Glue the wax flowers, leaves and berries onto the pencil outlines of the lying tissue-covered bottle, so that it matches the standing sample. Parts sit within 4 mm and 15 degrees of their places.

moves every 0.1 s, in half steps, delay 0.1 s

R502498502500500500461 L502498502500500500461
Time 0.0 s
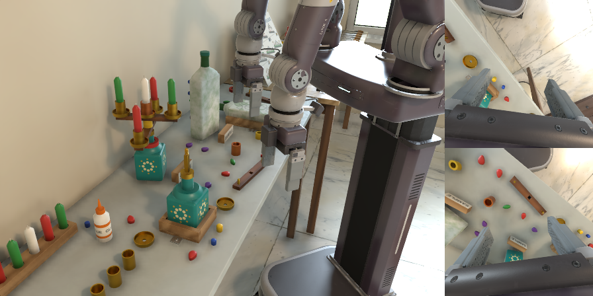C529 R521612511501600501541500409094e540489527 L537618433501600500540500408094e563497446

R502492500500488500500 L494498496
R502484496500470500500 L482498491
R504474488500450500500 L467498483
R506464484500432500500 L455498477
R507458476500424500500 L441500470
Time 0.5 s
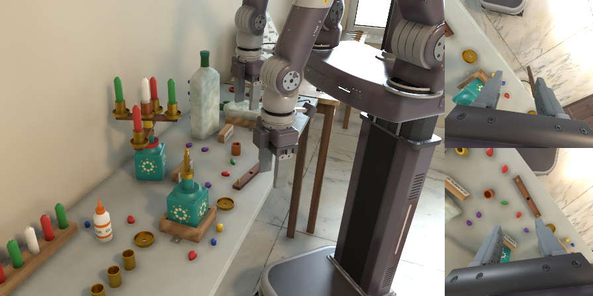C529 R521606509500600501570500429055e543486528 L530618430501600500540500408055e560500444

R509456464500422500500 L433500464
R511462454500420500500 L427504460
R511470448498420500500 L425508460
R512482446498422500500 L431512464
R513492448500422500500 L439516468498500504500
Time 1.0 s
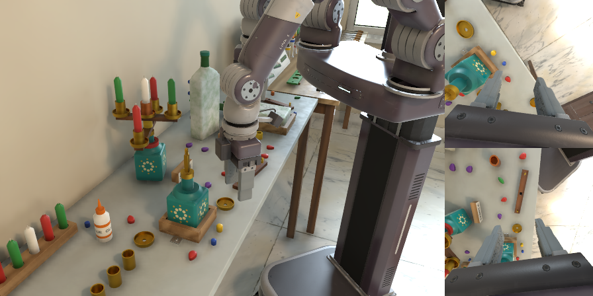C529 R523598496500600500600500497055e550483526 L510620419502600501540500408055e552511439

R511496458500428500500 L451518473
R509498470498442500500 L465518481
R505498482498464500500 L480512491
R502500494500486500500
R502498502
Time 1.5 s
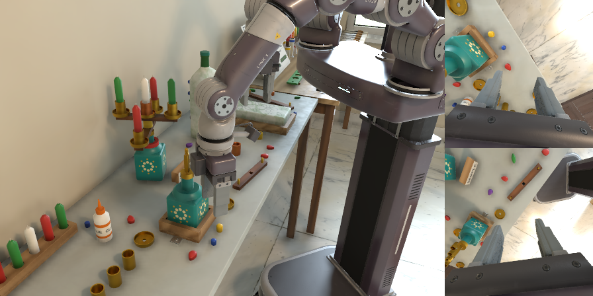C529 R525598488500600500591500540055e550484522 L501625414500600500540500408055e548520437

R502498504
hold
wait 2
R502498504
hold
hold
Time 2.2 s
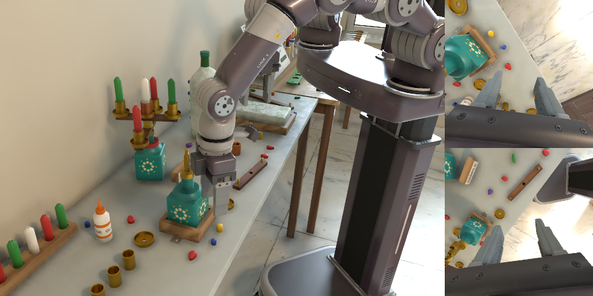C529 R525597489500600500592500540055e550484522 L501625414500600500540500408055e548519437

hold
B501501499
L502498502 B504506491
B510515478
B517524464
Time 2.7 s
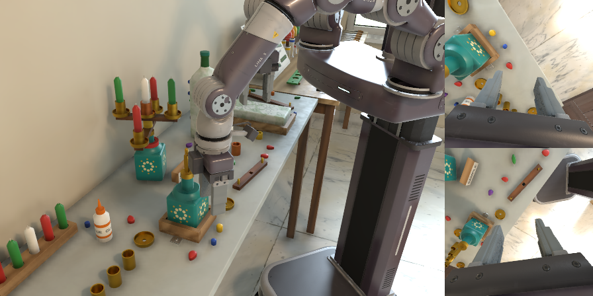C529 R524597489500600500593500537055e550484520 L498624415500600499537500407055e544519435

B524533452
B529539442
B533544434
B536547429
B537547428
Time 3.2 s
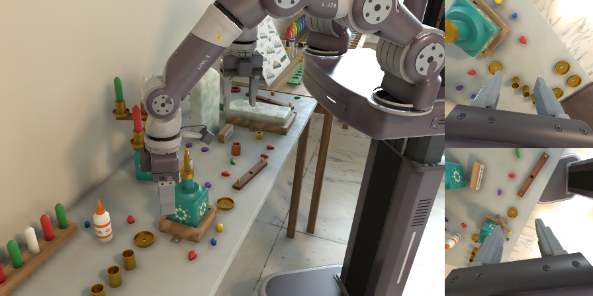C529 R511597481500600500599500515055e544484507 L470624415500600500515500401055e520520426

B535545430
B532542435
B528538443
B523531454
B516522467
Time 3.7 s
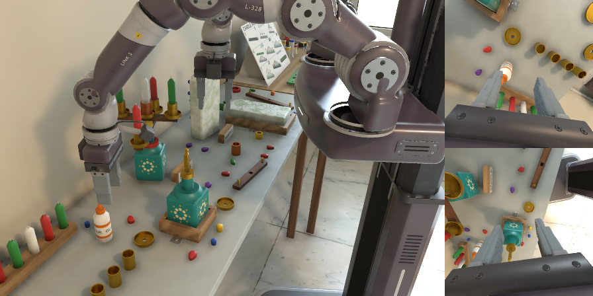C529 R497597478500600500600500492055e536484496 L442625423500600500492500400055e493519422

B509513481
hold
L506494504
hold
hold
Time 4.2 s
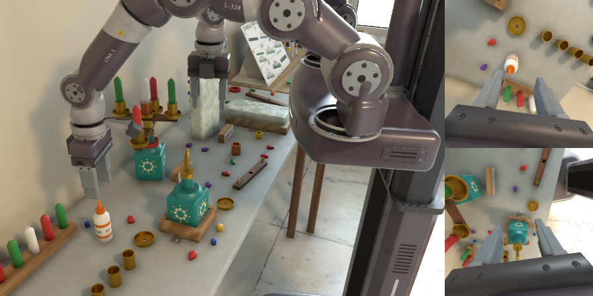C529 R496597479500600500599500489055e535484494 L439624426500600500489500401055e490519422

hold
hold
hold
hold
L496502516
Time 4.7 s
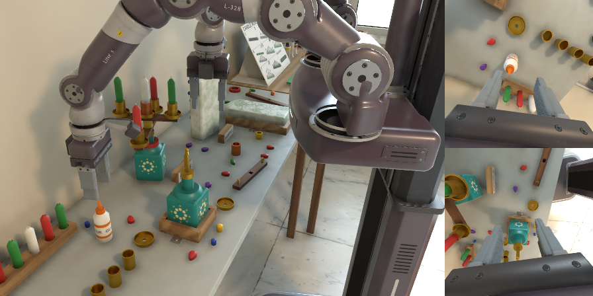C529 R496597478500600500599500489055e534484494 L438624425500600500489500401055e490519422

L487510528
L487530526
L493552518
L498588508500500500500
L502610502
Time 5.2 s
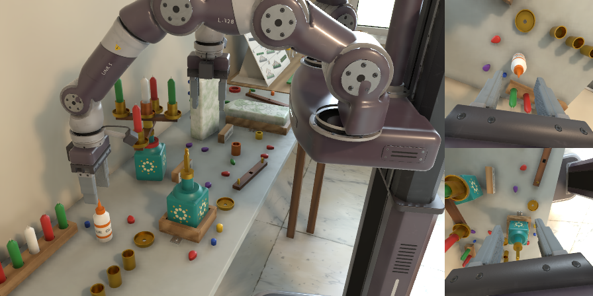C529 R496597478500600500599500489055e534484494 L435637430500600500489500401055e486531425

L502590500
L502554500
L502530500
L502520500
L502510500
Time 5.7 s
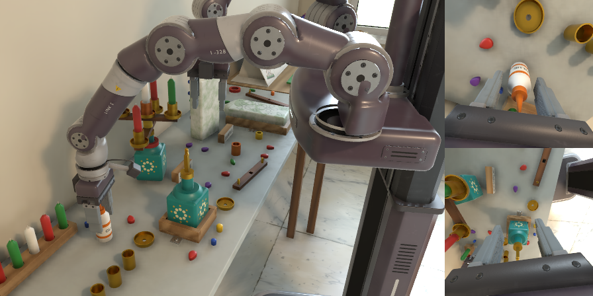C529 R496597478500600500599500489055e534484494 L435653430500600500489500401055e483545425

hold
L502498500
hold
L502498500500500500475
hold
hold
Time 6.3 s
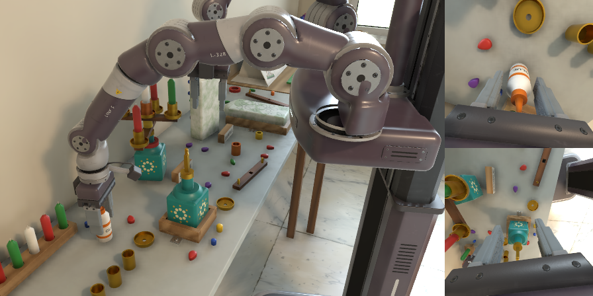C529 R496597478500600500599500489055e534484494 L435653430500600500489500401035e483545425

hold
R502498498 L502494500
R504498488496500508500 L504478502500500502492
R507500480492500516500 L506458502500500504500
R505498478489500524500 L512436502502500512500
R499498482485500530500 L518424503503500522500
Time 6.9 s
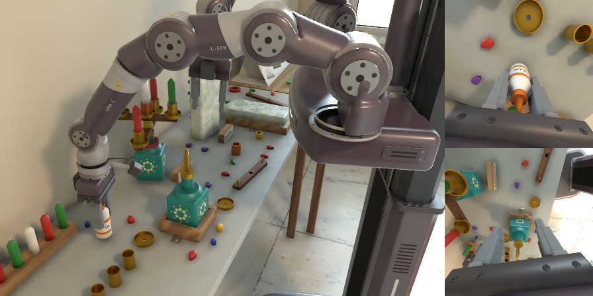C529 R496598475492600497599508489055e538483494 L436647430497600500489500401035e485535425

R494496486481498537500 L528430507505500534500
R490494492479498543500 L534442509505500544500
R490492496477500547500 L536452509507500550500
R490492494475500545500 L532458509509500550500
R490492492469498539500 L534458509517502546500
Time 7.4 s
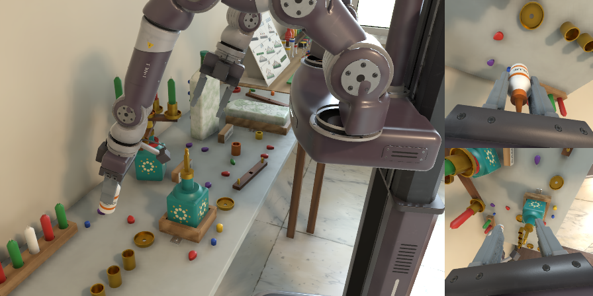C529 R494597472456587478590541485055e543483497 L444631432460591506489501401035e497514425

R490492492463494529500 L538456511527506535500
R496494490458490511500 L544458517538510513500
R500494488456484497500 L547462519544514491500
R502494488454482491500 L548464517545518481500
R502494490454482487500 L548464515545520479500
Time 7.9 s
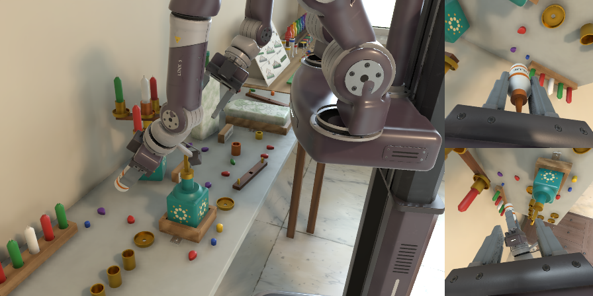C529 R492595469449566445586545475055e532489504 L455620436449578535481530406035e502507415

R504494492454480487500 L548466515545518477500
R504494494454480487500 L550464515545518477500
R504494494456480487500 L550462513545520477500
R504492494456480487500 L548462511545520477500
R504490492454482487500 L548462511545518477500
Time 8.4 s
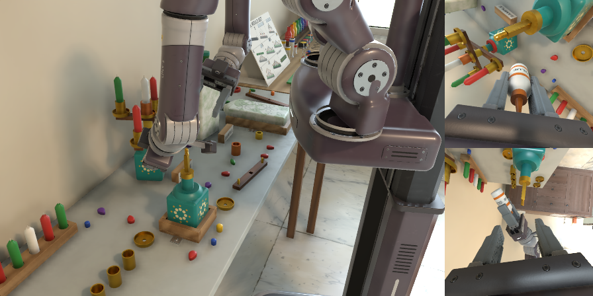C529 R492593466469540414595521476055e516503517 L469610441473563573478570432035e500506401

R504490494456482487500 L548460511545518477500
R504492496460482489500 L548458509545520477500
R504492498464486491500 L548458507543520477500
R504492498472490493500 L548460509543518479500
R504494498478492495500 L548460515545518479500
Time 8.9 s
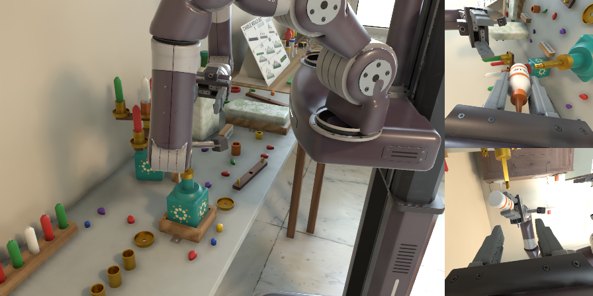C529 R493591465486507401599503486055e506519522 L482598444498530596488595470035e497514393

R504496500 L547462541541516481500
R502498500496498500500 L542470569534514483500
R502498502 L531482587520508489500
L519494590
L512500576
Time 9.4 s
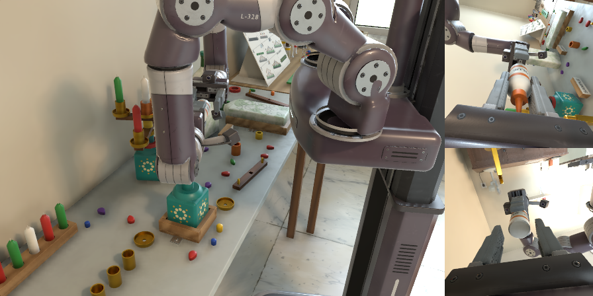C529 R493590464489500401599500489055e504522522 L492590460511500599501600500035e491521405

L508502556500500502500
L503502528
hold
hold
hold
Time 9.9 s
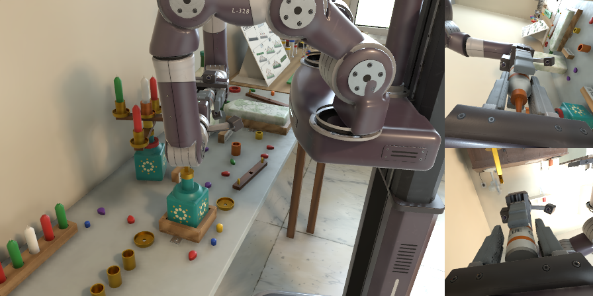C529 R493590465489500401599500489055e504522522 L494590470511500599500600500035e490521412

hold
hold
R502498500500500500475
hold
hold
hold
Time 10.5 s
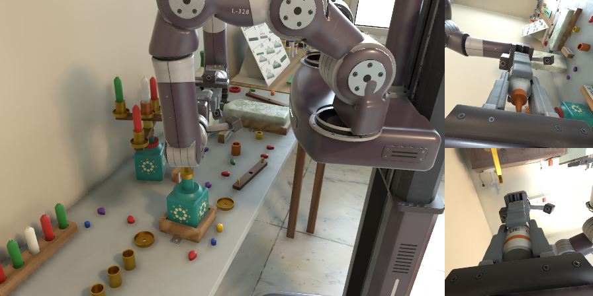C529 R493590464490500401599500490035e504522522 L493590470510500599500600500035e490521412

hold
R500498502500500500492
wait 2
L506498500500502500520
hold
R502498500
hold
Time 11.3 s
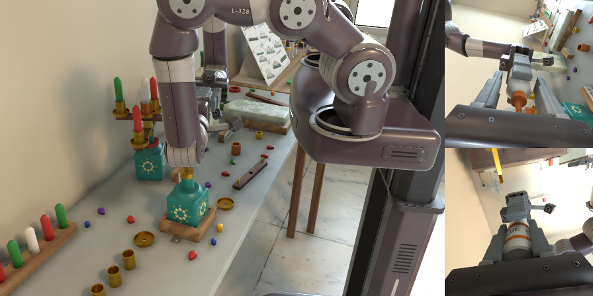C529 R493590465490500401599500490035e504522522 L494590470511500599500600500055e490521412

L500500490
L497500472
R502500508504502502500 L495498450
R505504526512504502500 L494498432
R509510540522506501500 L494498414
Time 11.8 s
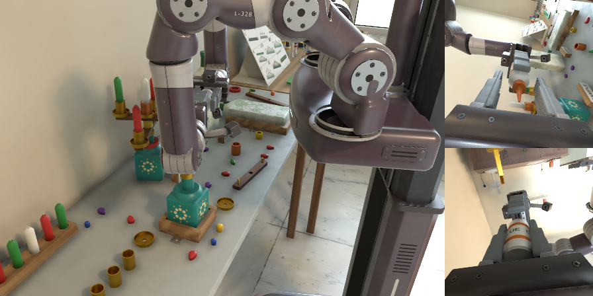C529 R493591467488504401599501488035e505520524 L492590460511500599500600500055e491522403

R509514548530508503500 L491498398
R509516552538510503500 L491498398
R510518556546512505500 L494500414
R510522558550514505500 L496498436
R510522560550514505500 L497498458
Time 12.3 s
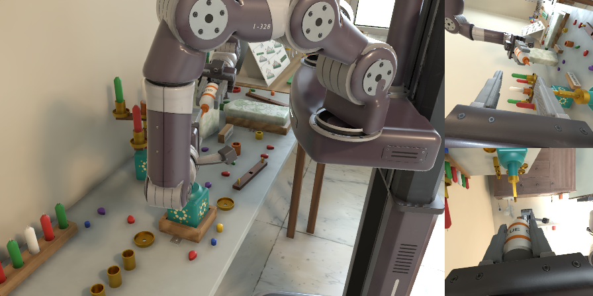C529 R495595480478534408598510480035e514509531 L490590437511500599500600500055e495523386

R510520562552514505500 L497498478
R510520562552514505500 L500498492
R510520562552516505500
R510518564552516505500
R512516564552514505500
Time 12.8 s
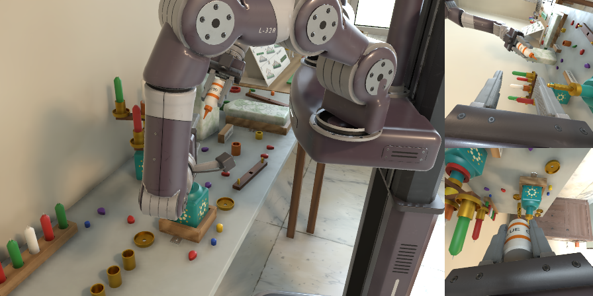C529 R497602498463572442593527475035e531492527 L489590433511500599500600500055e497523382

R514516564550514505500
R512516566550516503500
R512514566552516503500
R514510562548514503500e555500462 Le498500500
R516508558542512499500
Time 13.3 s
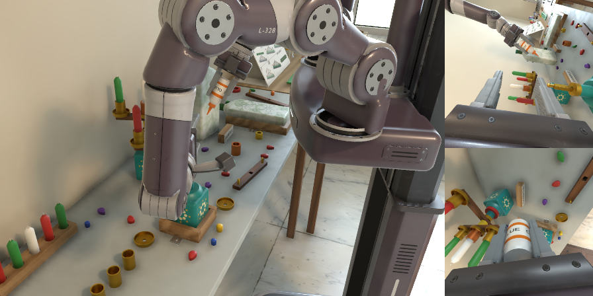C529 R500606515455588485588542479035e545489519 L489590433511500599500600500055e497523382

R516510556538512493500e535512477 Le498500500
R520512555527508479500e498504496
R526516557515506464500e464494515 Le500500498
R521512551505504464500 L500500502
R517508538499502472500
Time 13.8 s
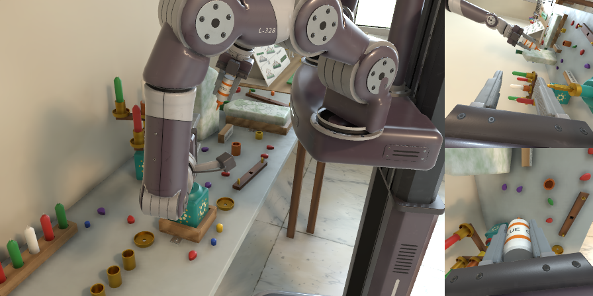C529 R505610529474597506595526482035e541488520 L489590433511499599500600501055e496523382

R515506530497502480500
R515506526498502484500
R515504526498502484500
R517504524497502482500
R533518543496504484500
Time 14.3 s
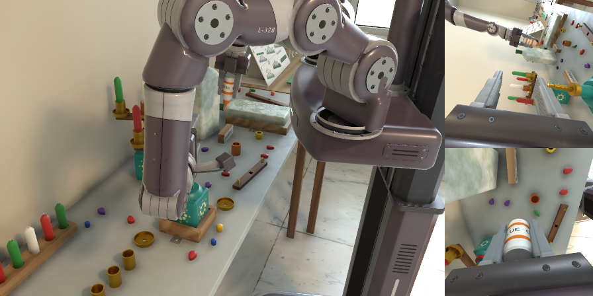C529 R509612536492600503598508479035e527487529 L490590433511500599500600500055e497523382

R554528572494506486500e502524574
R559528596494506490500e524530585
R549524611496506496500
R537526617500506500500
R525526619504506500500
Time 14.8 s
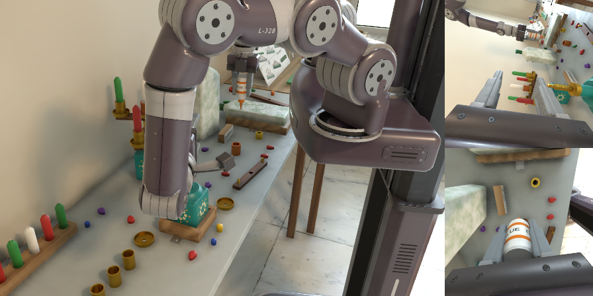C529 R521620561500600499597500474035e532495551 L490590433511500599500600500055e497523382

R511522620504504500500
R501520620502504500500
R497520614504504500500
R495520602504504500500
R492520580
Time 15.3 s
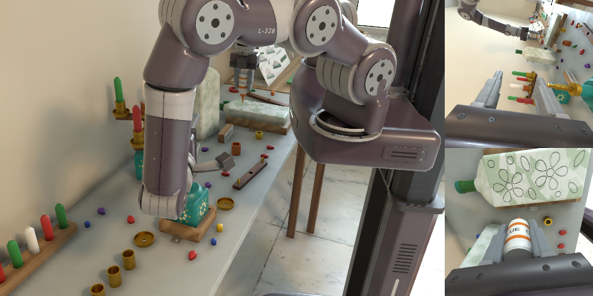C529 R521627591500600499595499470035e536506567 L489590433511500599500600500055e497523382

R494522558
R495514534
hold
R500496502
hold
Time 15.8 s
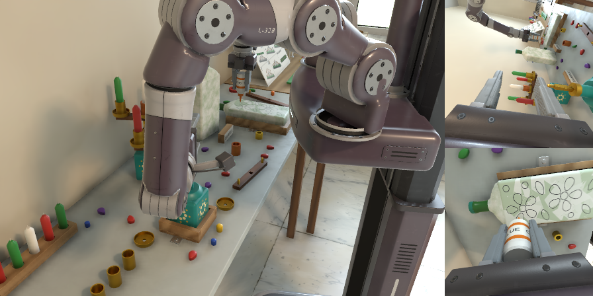C529 R520631599500600500595500470035e537512571 L489590433511500599500600500055e497523382

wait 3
R500496498
hold
hold
R502506488500502500500
R501514482
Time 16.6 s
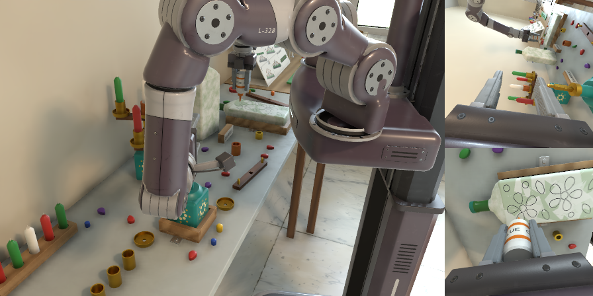C529 R520631599500600500595500470035e536512571 L489590433511500599500600500055e497523382

R502524486
R502524492
R500502500
R498478508
R497480522
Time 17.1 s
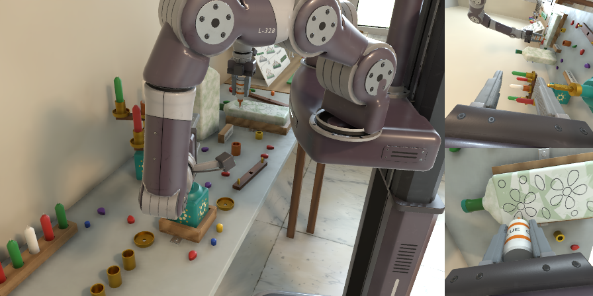C529 R520635597500600500595500469035e535513571 L489590433511500599500600500055e497523382

R493494534
R495512528
R498520516
R502502506
R508478504
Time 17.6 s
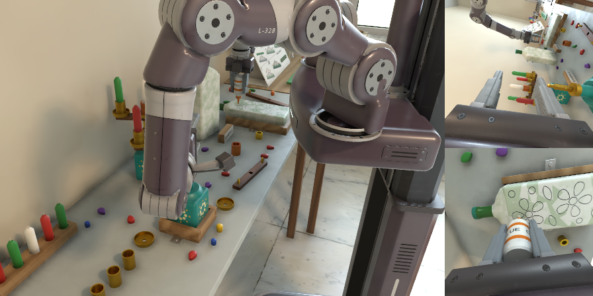C529 R518636603500600500595500469035e535517573 L489590433511500599500600500055e497523382

R522478511
R535492517
R528512515
R514522508
R502504506
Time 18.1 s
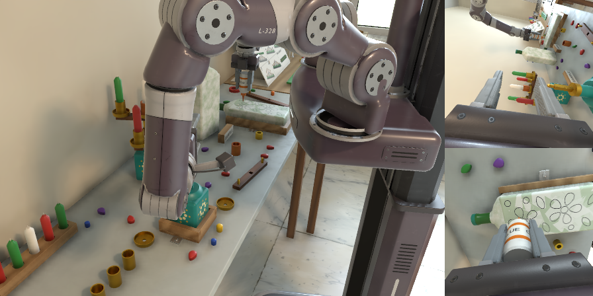C529 R524635607500600500595500469035e539517576 L490590433511500599500600500055e497523382

R498480508
R491478524
R485492540
R489512534
R496522516
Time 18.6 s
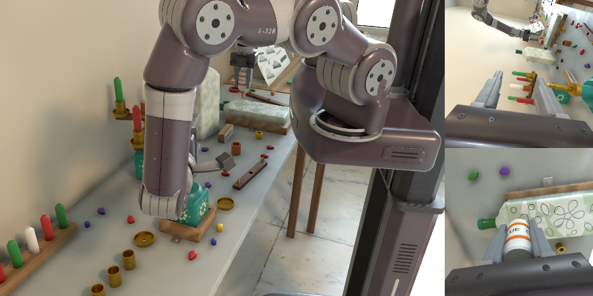C529 R522633612500600500595500469035e539519576 L490590433511500599500600500055e497523382

R502502504
R512478496
R536478485
R555492478
R546512483
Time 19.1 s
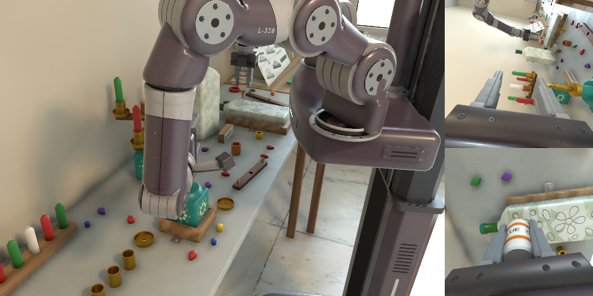C529 R526633613500600500595500469035e543517577 L489590433511500599500600500055e497523382

R522522491
R510504494
R510478492
R523478481
R535492471
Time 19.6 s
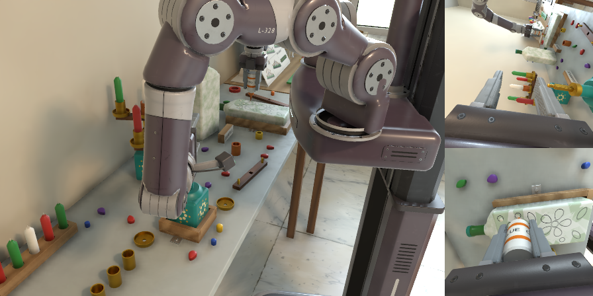C529 R532633610500600500595500469035e545515577 L489590433511500599500600500055e497523382

R529512477
R514522488
R502502496
R492478494
R475480483
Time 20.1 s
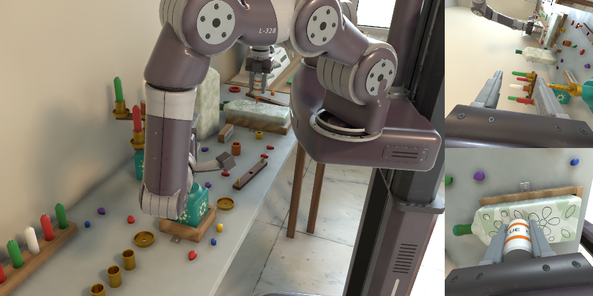C529 R536635606500600500595500469035e547514577 L489590433511500599500600500055e497523382

R461492475
R469510481
R486522490
R496504496
R494478496
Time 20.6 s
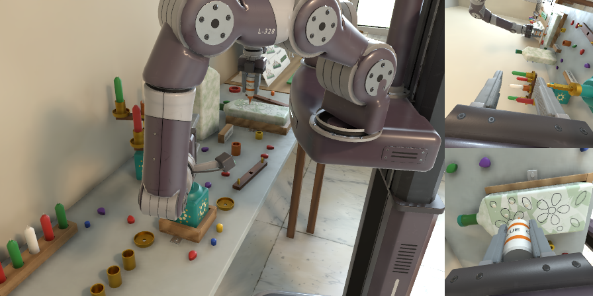C529 R529636602500600500595500469035e542515575 L489590433511500599500600500055e497523382

R482478493
R472492491
R476512493
R488522496
R500502496
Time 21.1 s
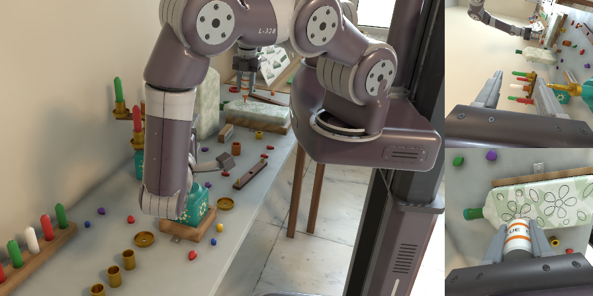C529 R524635601501600500595499469035e538515574 L489590433511500599500600500055e497523382

R508480492
R515478480
R519492469
R513512478
R508522490
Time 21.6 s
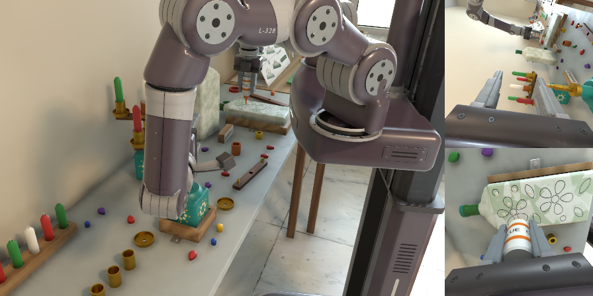C529 R526633597500600500595500469035e539512572 L490590433511500599500600500055e497523382

R506504494
R510478494
R527478481
R541492471
R533512477
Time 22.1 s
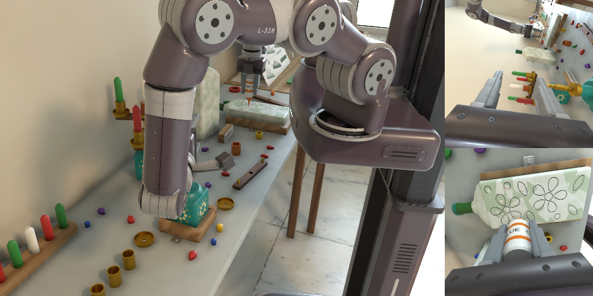C529 R531633593500600500595500469035e542509572 L489590433511500599500600500055e497523382

R516522490
R508504498
R508478502
R508466500
R504470498
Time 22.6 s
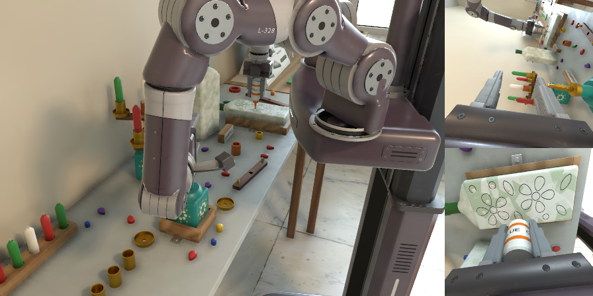C529 R534633591500600500595500469035e544508571 L489590433511500599500600500055e497523382

R502482500
R500494500
R500498500
hold
hold
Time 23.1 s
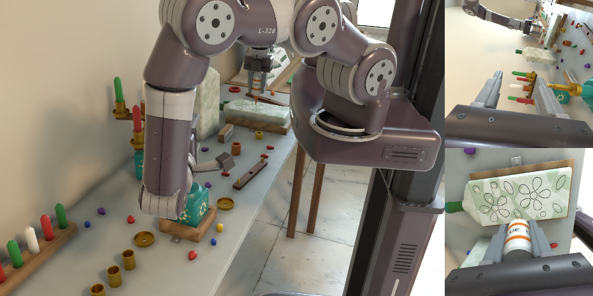C529 R534630592500600500595500469035e544507570 L489590433511500599500600500055e497523382

hold
hold
R504498498
hold
hold
